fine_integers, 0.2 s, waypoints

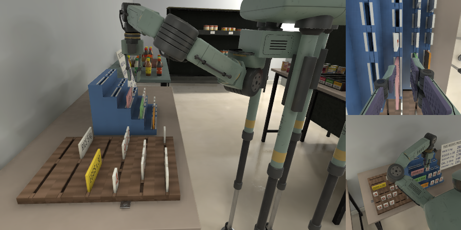R 646 -137 192, 0 0 -100, -100 0 0, 24. Base. Camera 540 790 400, -6 -92 -38, -100 6 3
64616,-13721,19217,-22241,22187,-76,2400,0,0,0

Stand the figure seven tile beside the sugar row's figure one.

61123,-3695,17235,-22203,22210,-5,2311,-34,-15,-1
